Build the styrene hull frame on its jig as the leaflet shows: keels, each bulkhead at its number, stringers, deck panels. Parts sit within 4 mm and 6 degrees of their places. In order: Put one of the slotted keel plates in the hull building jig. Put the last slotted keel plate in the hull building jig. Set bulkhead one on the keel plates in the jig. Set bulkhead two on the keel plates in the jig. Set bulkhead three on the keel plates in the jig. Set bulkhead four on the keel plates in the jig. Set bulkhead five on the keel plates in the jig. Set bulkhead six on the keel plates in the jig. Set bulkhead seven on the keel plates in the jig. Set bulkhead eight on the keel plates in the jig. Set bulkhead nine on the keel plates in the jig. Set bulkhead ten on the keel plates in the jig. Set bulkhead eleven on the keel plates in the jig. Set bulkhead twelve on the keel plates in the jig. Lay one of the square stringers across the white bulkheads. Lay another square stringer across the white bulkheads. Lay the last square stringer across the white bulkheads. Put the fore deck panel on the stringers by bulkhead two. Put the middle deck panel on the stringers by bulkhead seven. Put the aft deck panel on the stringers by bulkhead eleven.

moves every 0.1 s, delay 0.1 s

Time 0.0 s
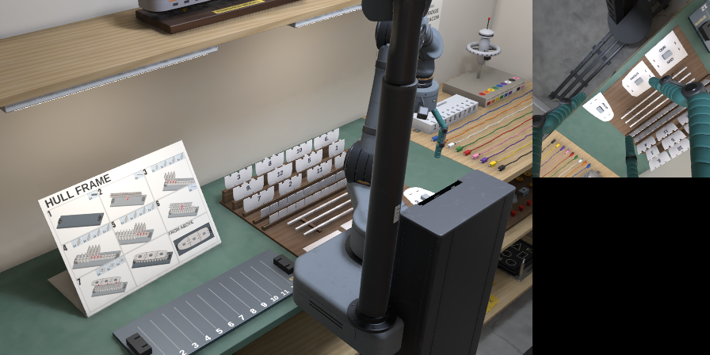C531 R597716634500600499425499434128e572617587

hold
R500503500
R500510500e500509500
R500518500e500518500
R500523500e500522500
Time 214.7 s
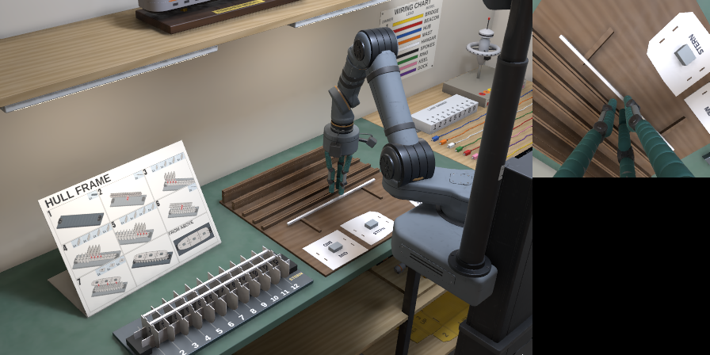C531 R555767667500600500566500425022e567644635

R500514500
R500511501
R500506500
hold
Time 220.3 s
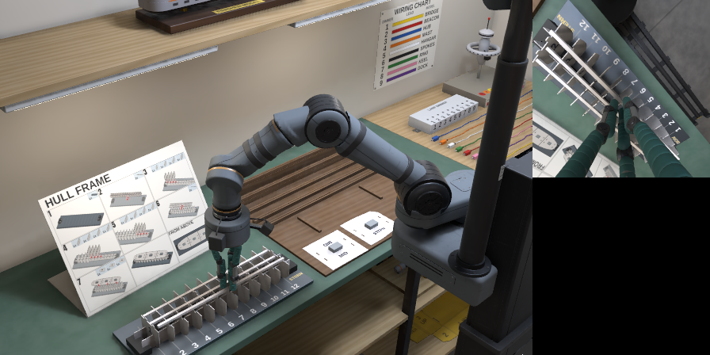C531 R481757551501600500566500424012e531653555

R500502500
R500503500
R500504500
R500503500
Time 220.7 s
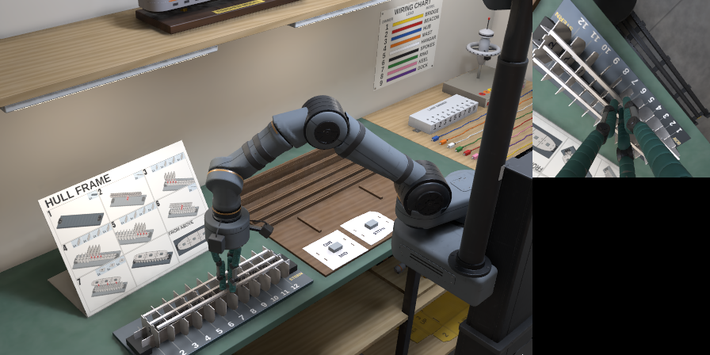C531 R481759551501600500566500424012e531653555

R500502500
R500501500501500500500
hold
hold
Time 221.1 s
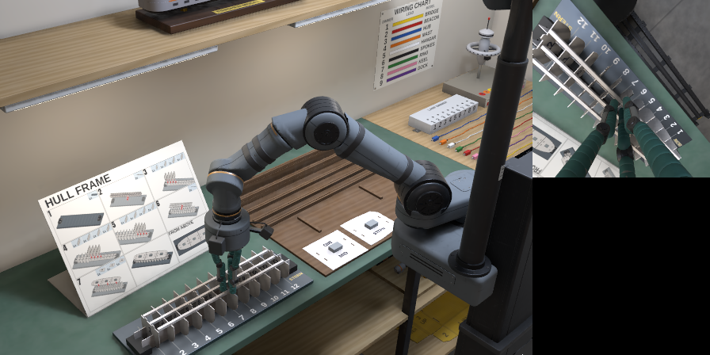C531 R481759551501600501566500425012e531654554

R500499500500500500510
R500499500500500500506
R500498500
R500497500
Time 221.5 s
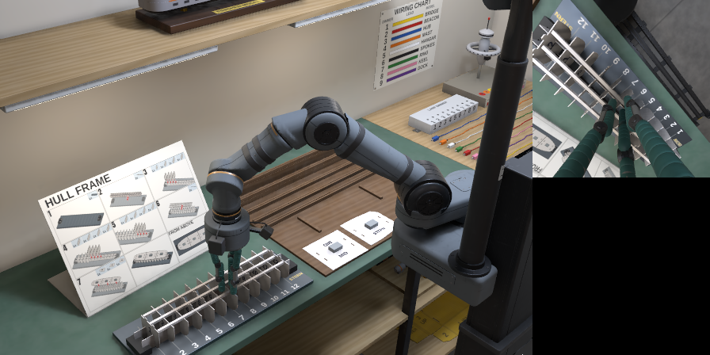C531 R481758551501600501566500425018e531654554

R500491500
R501486501
R505486504
R511489509
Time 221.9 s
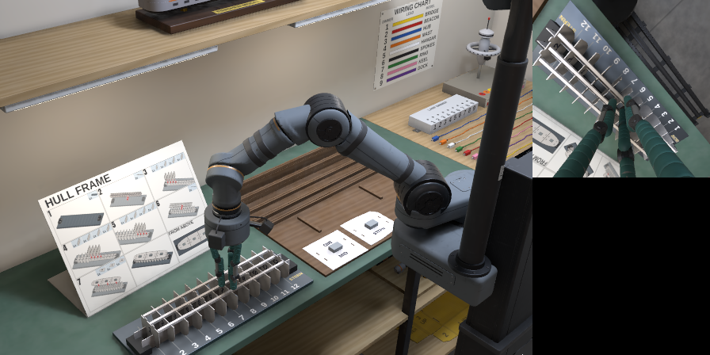C531 R482753552501600501566501425018e533651555

R522494519500502500500
R533498528500505500500
R540501532500508499500
R542502534500512499500
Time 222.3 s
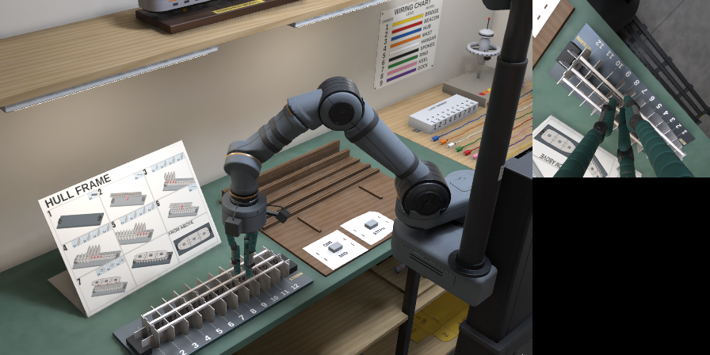C531 R495752562500600501560501420018e541642560

R542503535500515499500e523485514
R542503535500515499500
R543503534500516499500
R543504536500517499500
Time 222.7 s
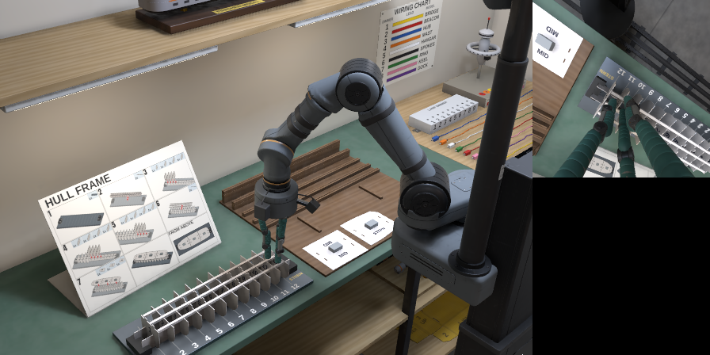C531 R513754577500600500541500409018e552636568

R542504536501516499500
R542503535501516499500
R543503535500516499500
R543503536500516499500e519497518
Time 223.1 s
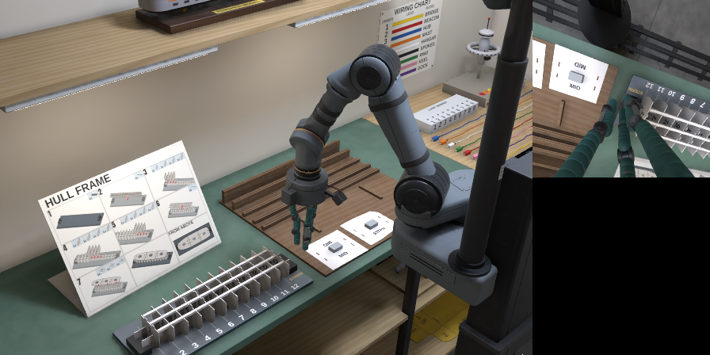C531 R531755592500600500517500401018e560632577

R542503536501516499500e519500514
R542503535501516499500e520502513
R542503534501516498500e518502515
R543503536501516498500e519504515
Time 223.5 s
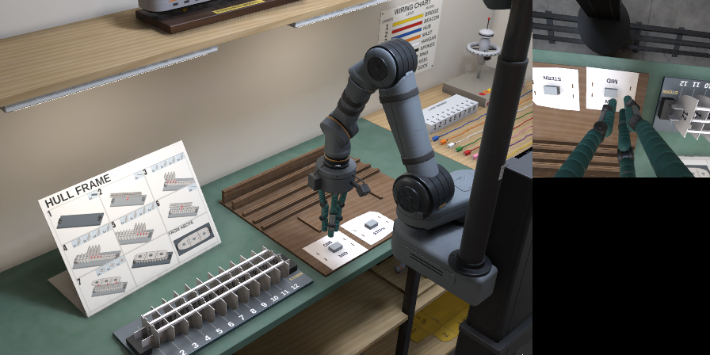C531 R549756607500600499493499400018e569632584

R543503537501516499500e520504519
R543503536500516499500e518503523
R543503536500516498500e516504526
R543504537501516498500
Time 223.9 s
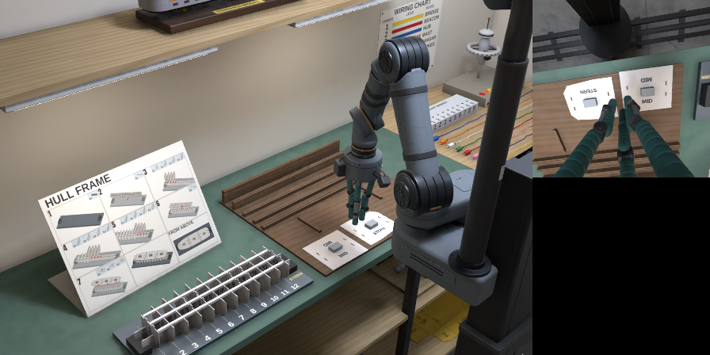C531 R570758625500600499466499406018e577633593

R543503536501516499500
R543503536501516499500
R543503536500516499500
R543503536500516499500
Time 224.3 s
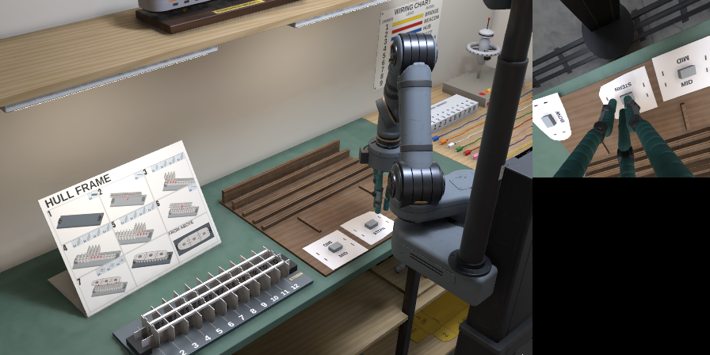C531 R586759638500600499447499415018e585635606

R543503536500516499500
R543503535501516499500
R542503535501515499500
R541503534501514499500
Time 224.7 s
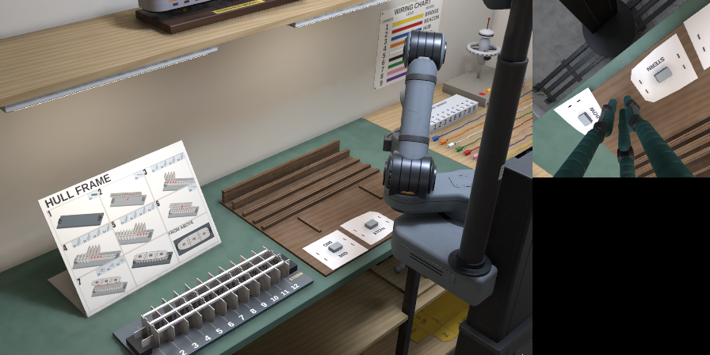C531 R607761655500600499427499432018e595639620

R538503532501511500500
R534503528501508500500
R529504524
R523505519500502499500
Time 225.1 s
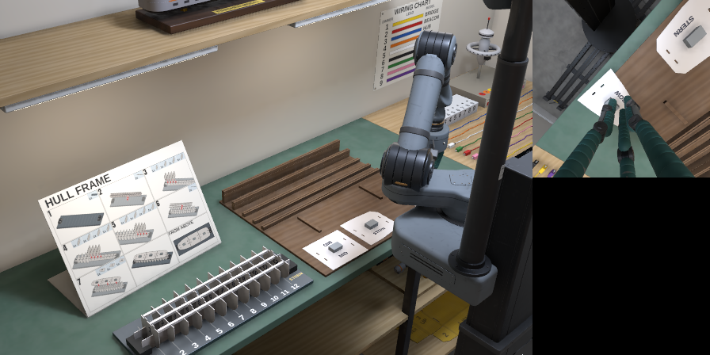C531 R620762666500600499420499440018e603644630

R516507513
R510508508
R504505504
R501501501501500500500
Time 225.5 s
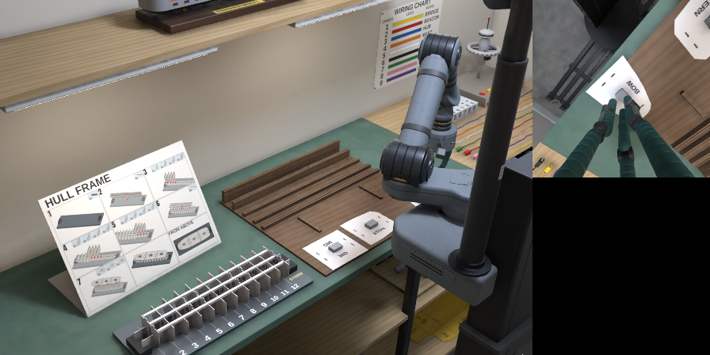C531 R625765670500600499420500441018e607647635

hold
hold
hold
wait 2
R500500500500500500530
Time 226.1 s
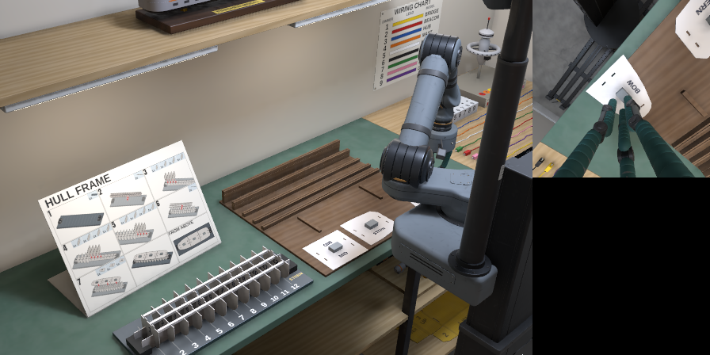C531 R625765670500600499420500441018e607646635

hold
hold
hold
hold
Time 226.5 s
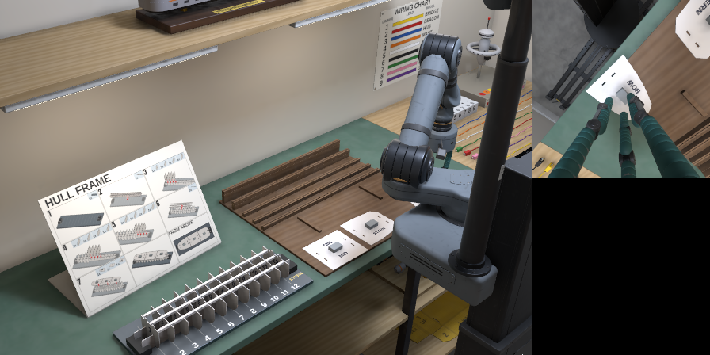C531 R625765670500600499420500441041e607646635

hold
hold
hold
R500503500
R499509499
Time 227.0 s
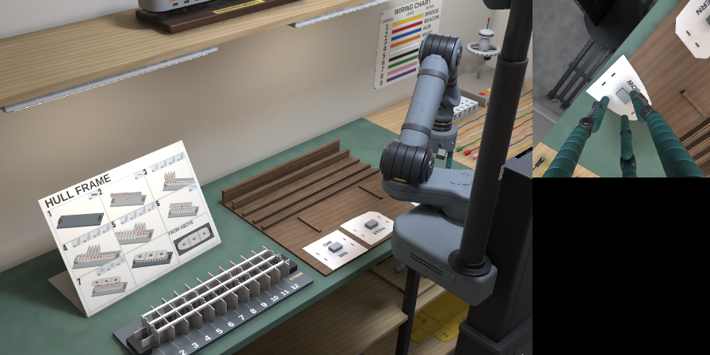C531 R625766670500600499420500441048e607647635

R499513499
R499514499
R500513500501500500500
R500510500
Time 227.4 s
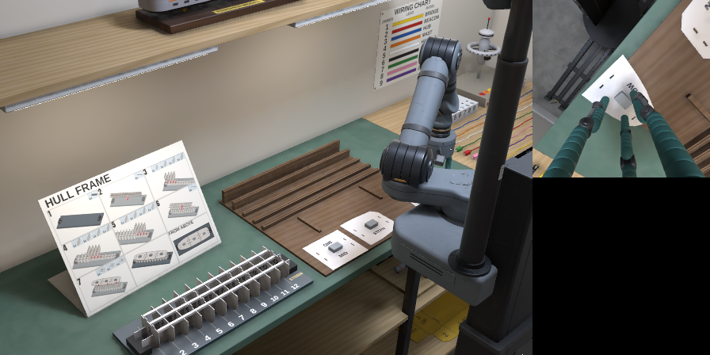C531 R624771670500600500420500440048e608650637

R500507499
hold
hold
hold
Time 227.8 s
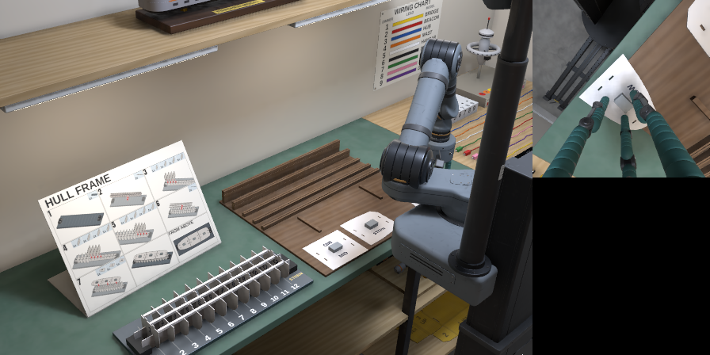C531 R624773670500600500420500441048e608651638

R500500500500500500480
hold
hold
hold
hold
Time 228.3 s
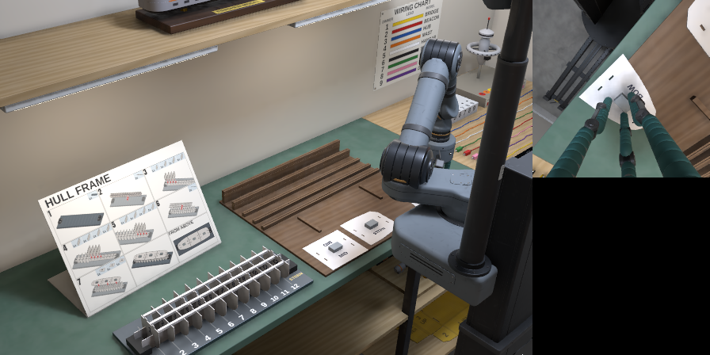C531 R624773670500600500420500441032e608651638

hold
hold
R500500500500500500495
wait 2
R500496500
R500489500
R496486497
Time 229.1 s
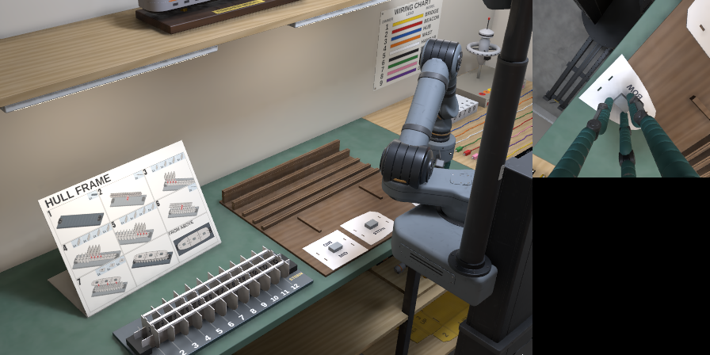C531 R624771670500600500420500441032e608650637

R490487493
R479489487500498500500
R466491480499494500500
R458493475499490500500
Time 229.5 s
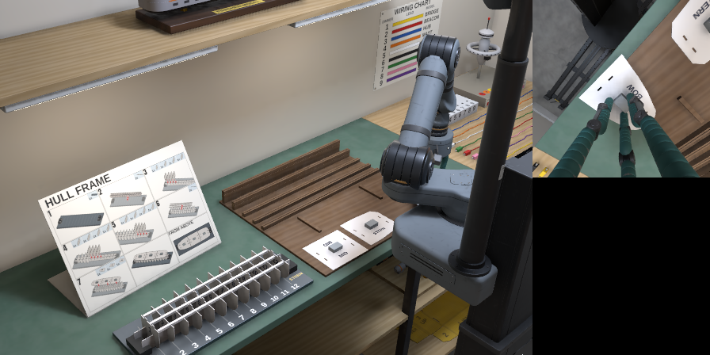C531 R618766665500600501421500439032e602644630

R456494473500486500500
R457494473500483501500e476490472
R457494473499482501500
R457495473499482500500
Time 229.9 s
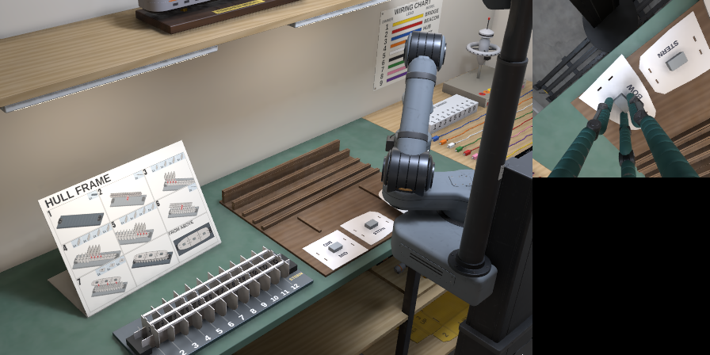C531 R599763654500600501437501423032e591640619

R456495473499482500500
R456495473499482501500
R457494473500482501500
R457494473500482501500
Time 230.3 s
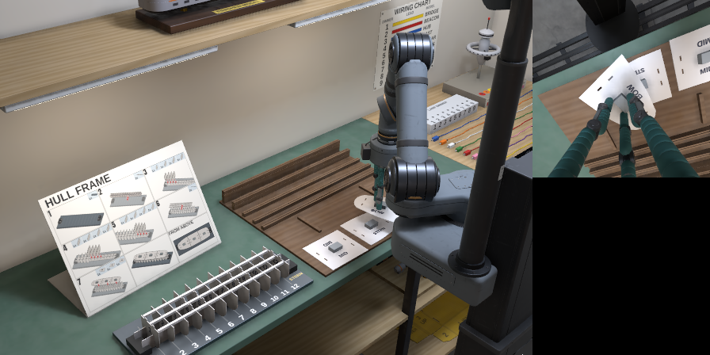C531 R580761642501600500460500408032e581637608

R456494473499482501500
R457495473499482500500
R456495473500482500500
R457495473500482501500
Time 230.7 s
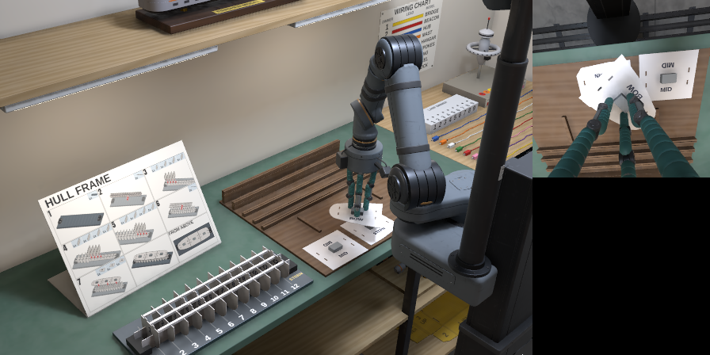C531 R559758629501600501489501401032e572635597

R457494473499482501500
R456494473499482501500
R456495473499482501500
R457495473499482501500e484504481
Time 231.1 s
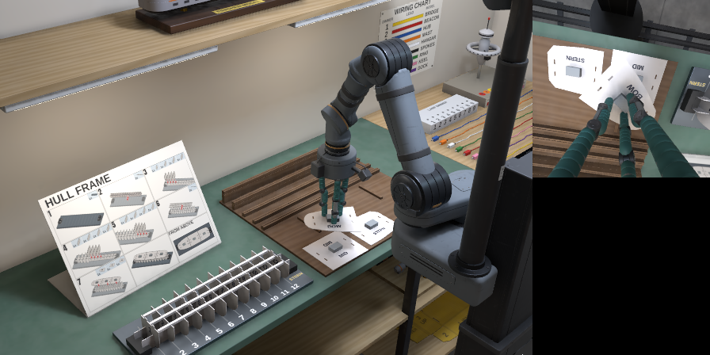C531 R541756617501600500517500401032e564635589

R457494474500482501500e484505481
R457494473500482501500e483506482
R456495473500482501500
R456495474499482501500
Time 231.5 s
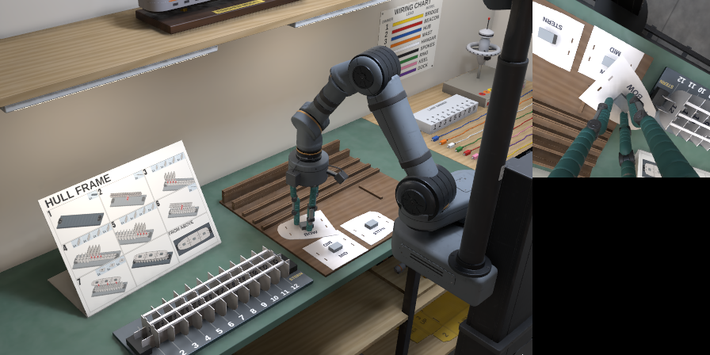C531 R524754606501600500540500408032e556638580

R457496473499482501500
R458496474499484501500
R462497476500488501500
R467498480500492501500
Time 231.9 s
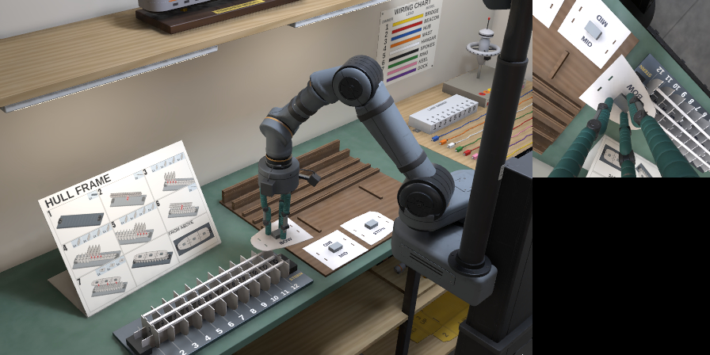C531 R506752595501600500561500421032e547641575

R472500484
R478503488499499501500
R486506492
R492505495
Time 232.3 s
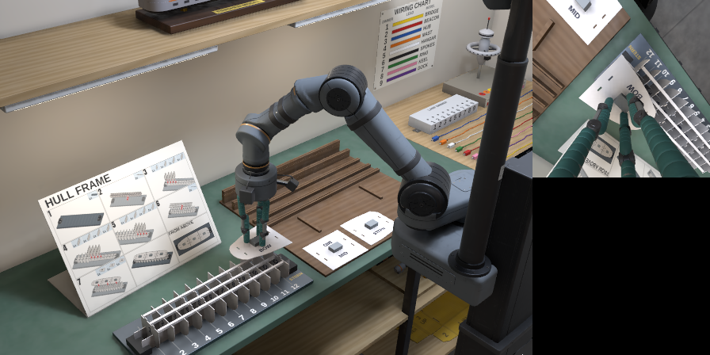C531 R495753588501600500566500425032e541645573

R497502498500500501500
hold
hold
B500501500
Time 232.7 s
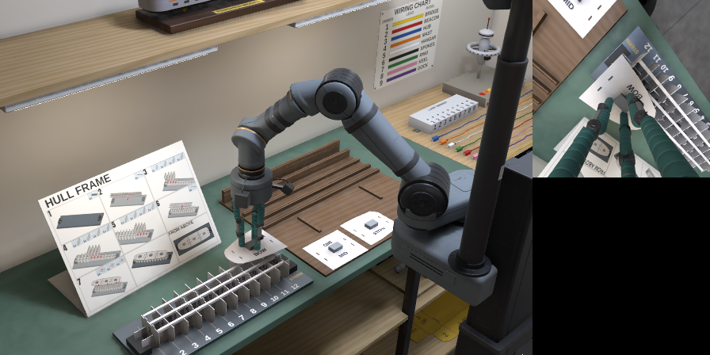C531 R494753587500600500566500425032e540646573

B500506500
B500517500
B500530500
B500542500
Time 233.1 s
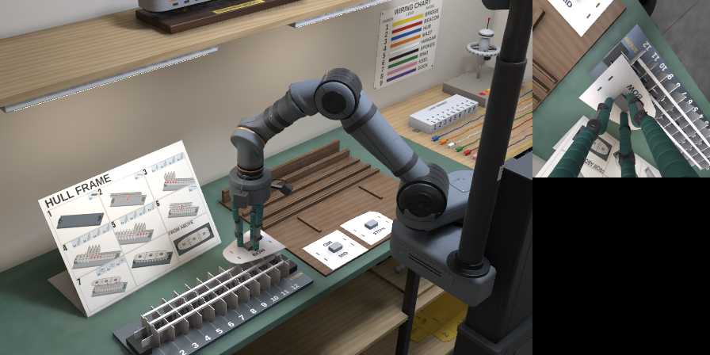C531 R489753583499600500566500424032e535645569

B500550500
B499558499
B499562499
B500564500
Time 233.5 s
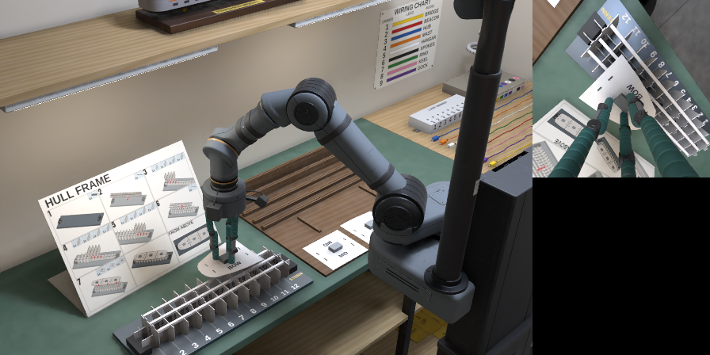C531 R471753567500600500565500424032e517646553

B500564500
B500561500
B500556500
B499548500
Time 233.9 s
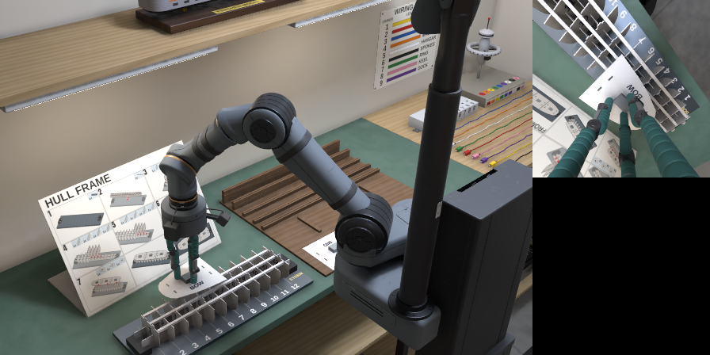C531 R452754551500600500565500424032e497646535

B499539499
B500528499
B500516500
hold
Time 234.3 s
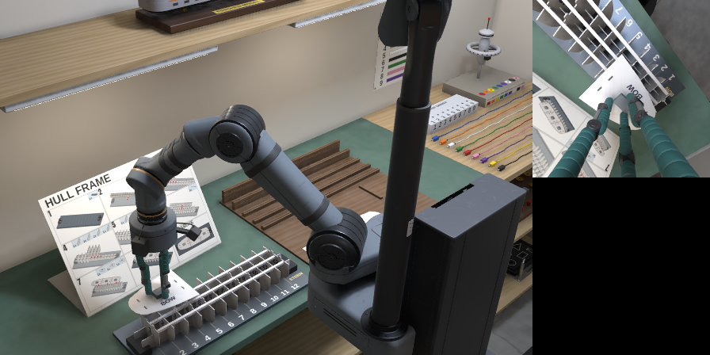C531 R440754541500600500565500424032e487646526

hold
hold
hold
hold
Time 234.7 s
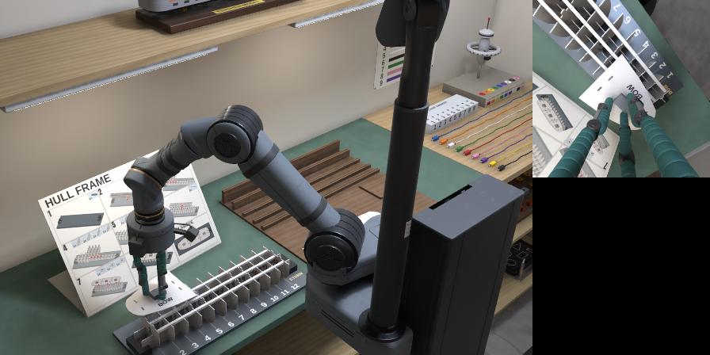C531 R441753541500600500565500424032e487645526

hold
hold
hold
hold
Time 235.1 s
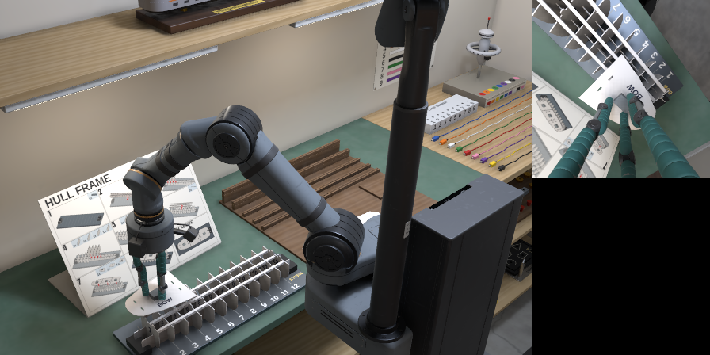C531 R441753541500600500565500424032e487646526

hold
R504500495
R508500489
R512500484500501500500
